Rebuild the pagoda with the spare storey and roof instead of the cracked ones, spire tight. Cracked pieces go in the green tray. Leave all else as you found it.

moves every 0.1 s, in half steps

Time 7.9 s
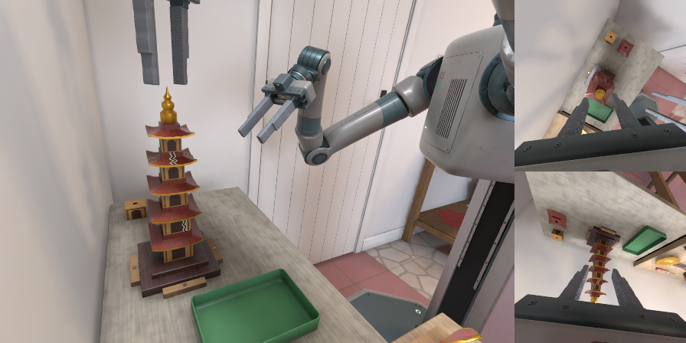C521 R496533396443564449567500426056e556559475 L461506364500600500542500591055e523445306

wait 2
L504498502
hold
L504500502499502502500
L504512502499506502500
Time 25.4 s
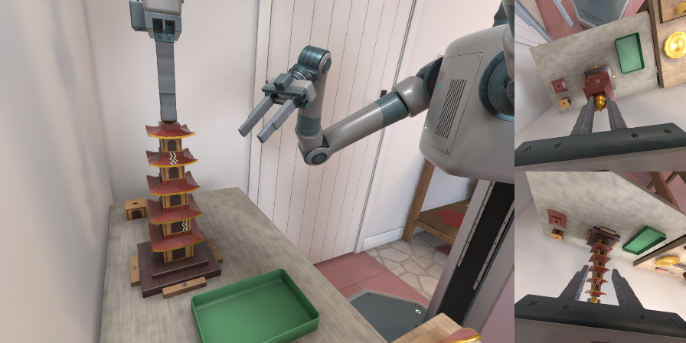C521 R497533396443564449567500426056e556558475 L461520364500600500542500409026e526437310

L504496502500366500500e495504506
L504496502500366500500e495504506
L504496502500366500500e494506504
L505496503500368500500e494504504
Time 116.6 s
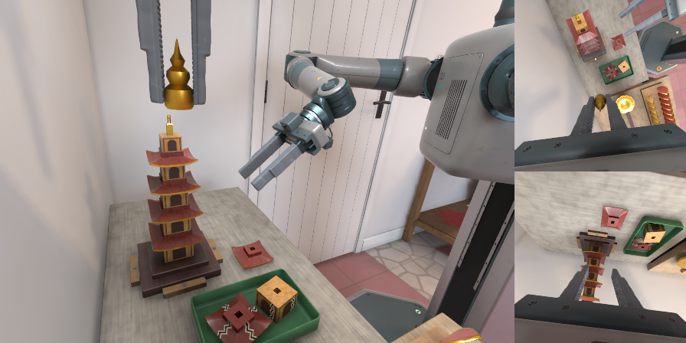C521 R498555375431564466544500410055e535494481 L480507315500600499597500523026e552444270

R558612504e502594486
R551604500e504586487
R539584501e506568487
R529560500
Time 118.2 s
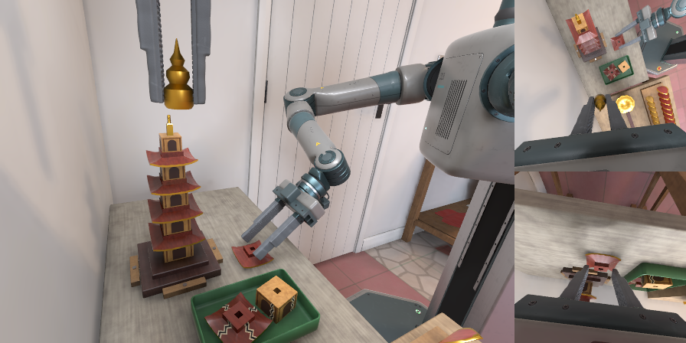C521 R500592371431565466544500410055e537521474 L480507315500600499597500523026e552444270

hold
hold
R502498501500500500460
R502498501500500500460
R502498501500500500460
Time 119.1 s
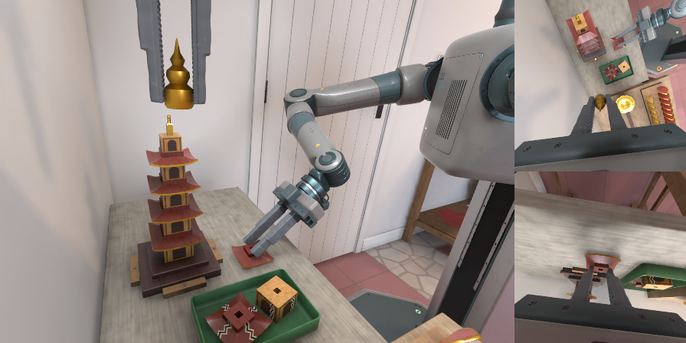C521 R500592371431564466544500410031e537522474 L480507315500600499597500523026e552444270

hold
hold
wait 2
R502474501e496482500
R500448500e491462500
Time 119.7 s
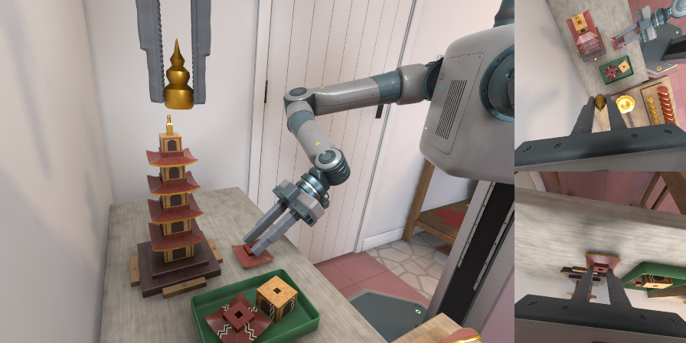C521 R500590371431564466544500410031e537521474 L480507315500600499597500523026e552444270

R492410498e486432502
R486386498e485414504
R482370496e486400506
R479364497e490398502
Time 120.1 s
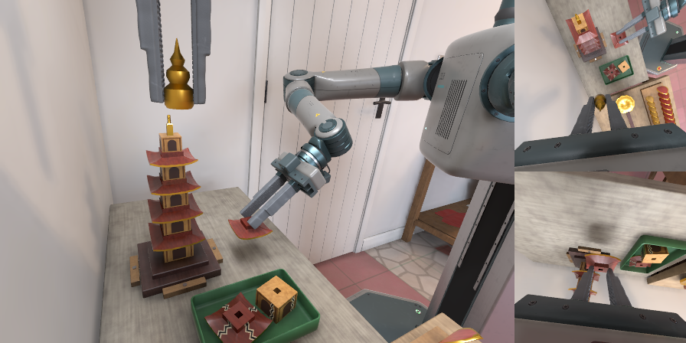C521 R497571370432565466544500410031e535507474 L480507315500600499597500523026e552444270

R480362495e494400504
R478362496e499400502
R478364496e503404504
R476364495e506406505
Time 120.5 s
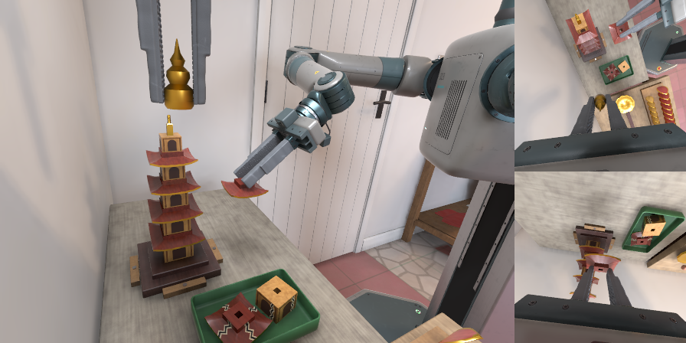C521 R493547369432565466544500410031e534489475 L480507315500600499597500523026e552444270

R472364493e510408503
R468366493e513414502
R458368491e515416496
R447374490
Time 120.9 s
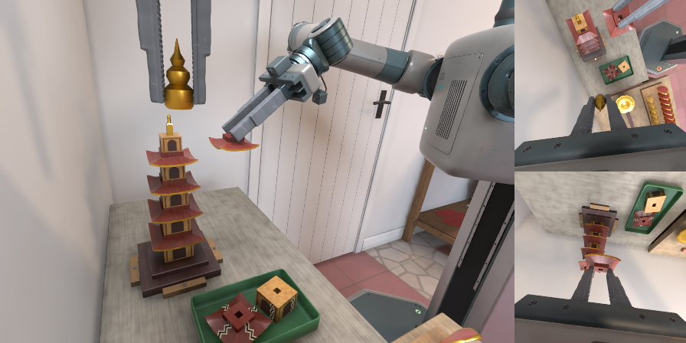C521 R486523368432565466544500410031e536473475 L480507315500600499597500523026e552444270

R431386487
R414402485
R401430484
R399456484e497500461
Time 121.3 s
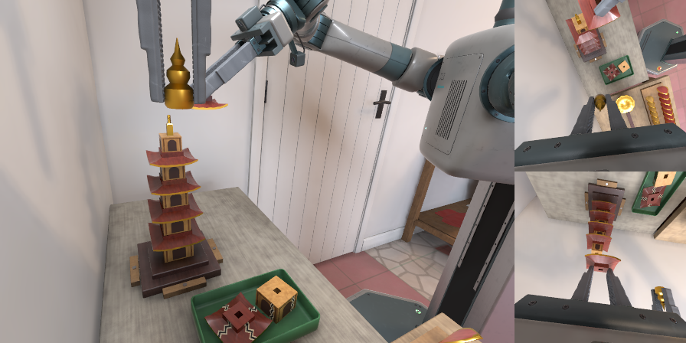C521 R470508365432565466544500410031e538465471 L480507315500600499597500523026e552444270

R414482485e496508462
R435496491
R466502497
R487500500499500502500
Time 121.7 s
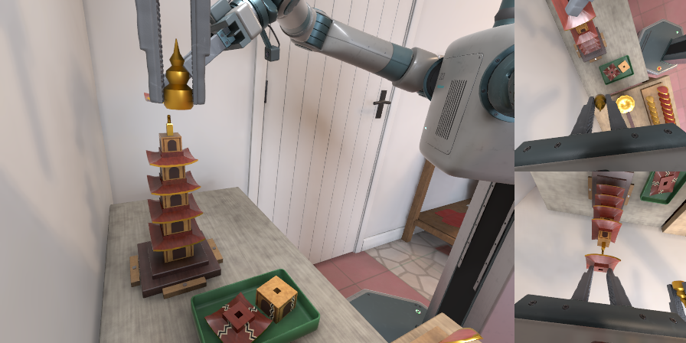C521 R459507363432565466544500410031e537466466 L480507315500600499597500523026e552444270

hold
hold
hold
R504512500
R505524503
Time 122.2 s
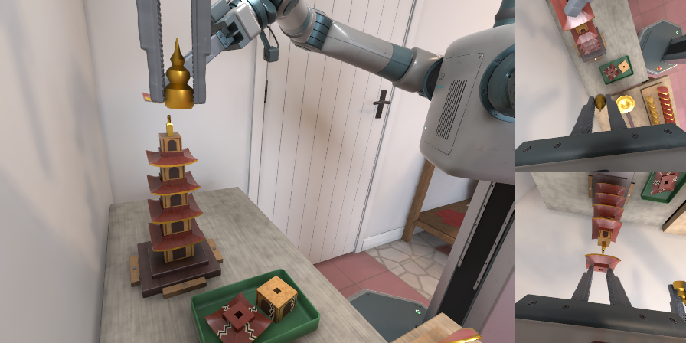C521 R459507363432564466544500410031e537466465 L480507315500600499597500523026e552444270

R505532503
R503532504
R504532502
R504530502
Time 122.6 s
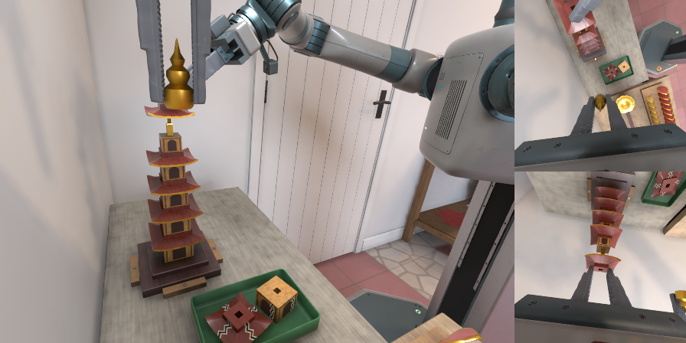C521 R459513363432564466544500410031e536470466 L480507315500600499597500523026e552444270

R504528500
R504528502
R504528502
R504528502
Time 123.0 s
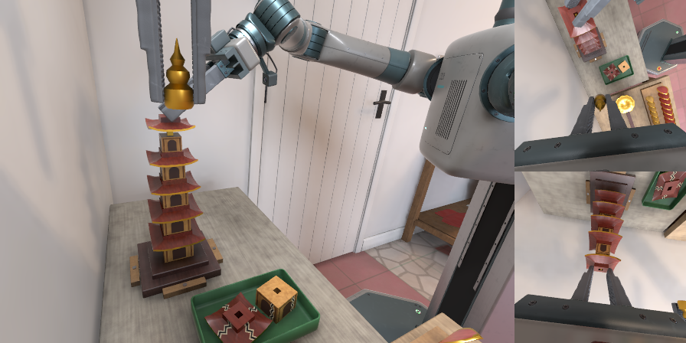C521 R459519363431564466545500410031e535474466 L480507315500600499597500523026e552444270

hold
R504506502
hold
hold
R504500502500498500525
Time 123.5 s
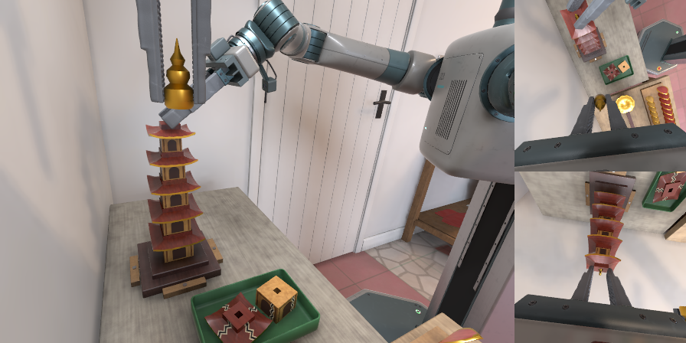C521 R459521363431564466545500410031e535475466 L480507315500600499597500523026e552444270

hold
hold
hold
R512492508500500500540 L499492511
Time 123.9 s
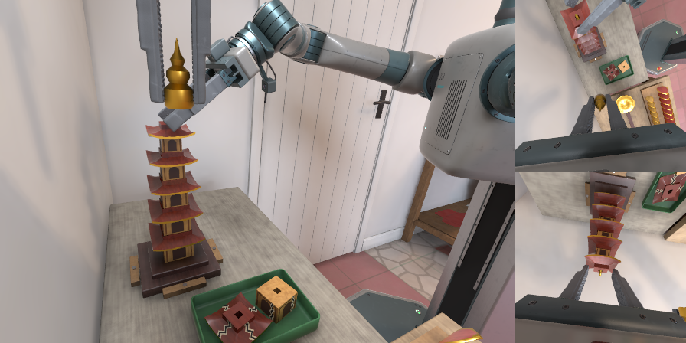C521 R459522363432564465545500411056e535475467 L480507315500600499597500523026e552444270

R530488517500502500540e504484515 L491482527500498500500
R557484534500500500524 L481470553500494500500
R581486552500496500500 L470460581499490502500
R596494568500490500500 L461456603501490503500
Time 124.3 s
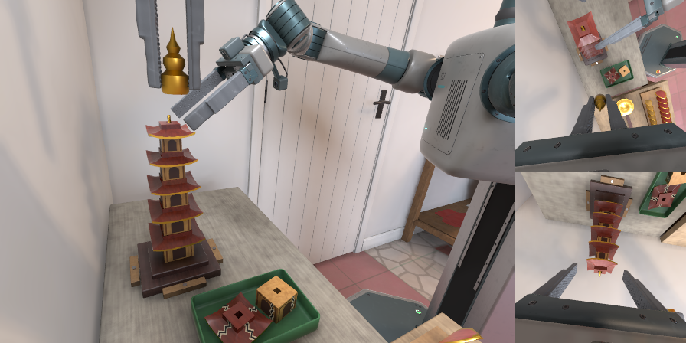C521 R467520368432564465546500411109e536472474 L477503323500600499597500526026e548439277

R599510581500486500500e519500607 L455460616501490503500
R594528585500480500500e524514616 L453472620502488501500
R588542589501476498500e530526626 L455488621502488501500
R580548587501474498500e535536621 L457508617502488501500
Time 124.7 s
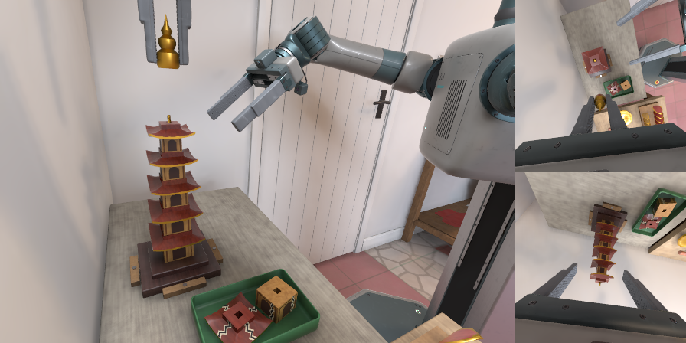C521 R484524382436564458555500416109e540474494 L468498343500600500594500533026e539432295

R573548584501474498500e540538619 L461526612501490503500
R561544572500478500500e538536596 L469546596501492503500
R547536554500482500500 L476562573501494503500
R531524533500488500500 L486566547502496501500e462530533
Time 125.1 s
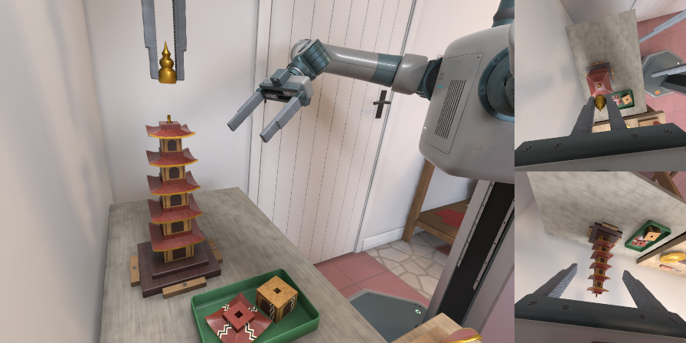C521 R495532395442564450566500425109e547480512 L462505361500600500593500538026e530432309

R517510515 L493558523e471530515
R506502505 L500542509
hold
hold
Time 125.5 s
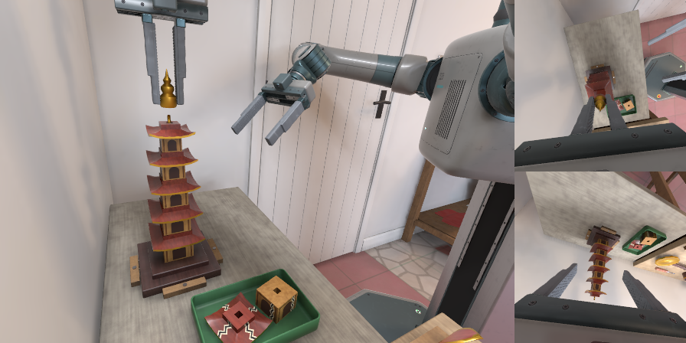C521 R496533397443564448568500426109e549481515 L461514364500600500592500539026e527436310

hold
hold
L502498501
hold
hold
L502498501
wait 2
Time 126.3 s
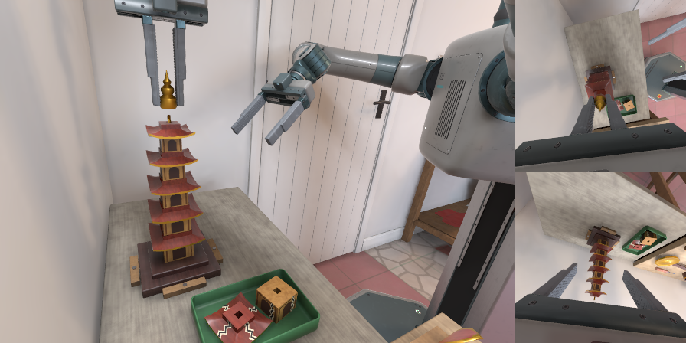C521 R496533397443564448568500426109e549481515 L461514364500600500592500539026e527436310

L502504501498496499500
L502512501498492499500
L502518501500488500500
L504520502500488500500
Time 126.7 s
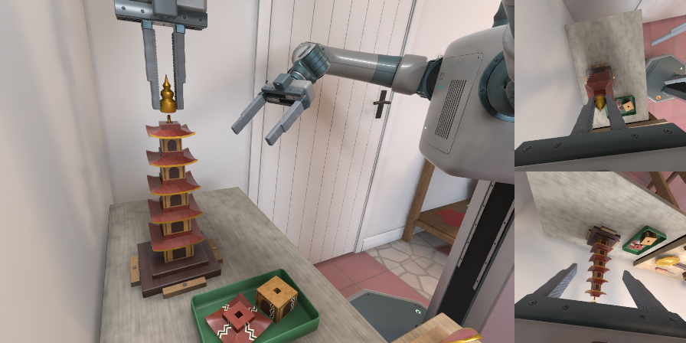C521 R496533397443564448568500426109e549481515 L461516364500600500591500542026e526436310

L504520500500488500500
L504520500500490500500
L504522500
hold
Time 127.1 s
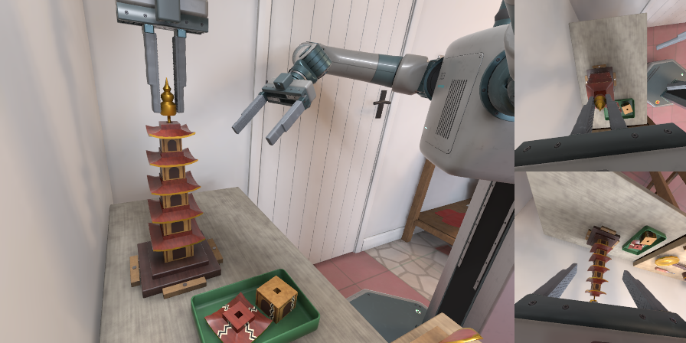C521 R497533397443564448568500426109e549481515 L461517364499600500588501548027e526436310

hold
hold
hold
L505512498
L505504498
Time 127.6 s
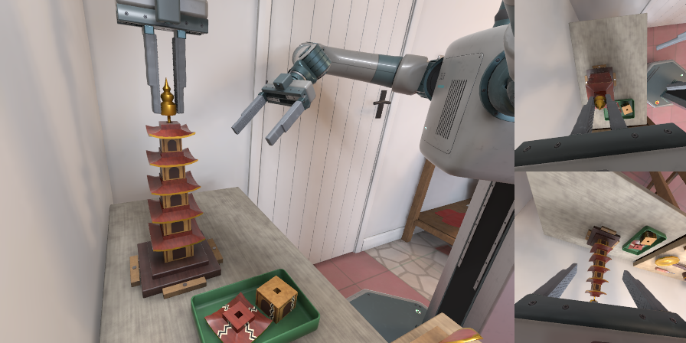C521 R496533397443564448568500426109e549481515 L461517364499600500588501548026e526436310

L505500498
L505494498502500501500
L505492498505500503500
L504490500506500505500
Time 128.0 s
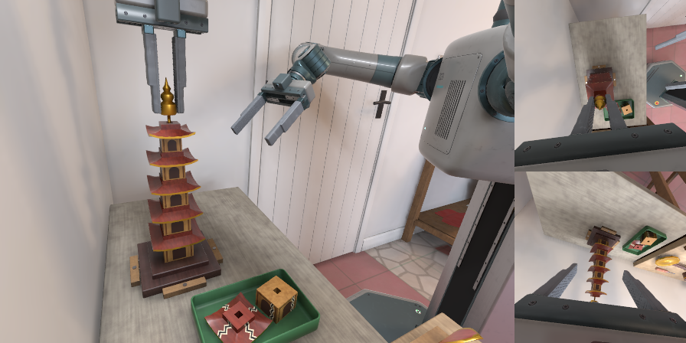C521 R496533397443564448568500426109e549481515 L461517364499600502588500548026e527436309

L504492502509500504500
L504496502507500503500
L502498501505500503500
L502498501
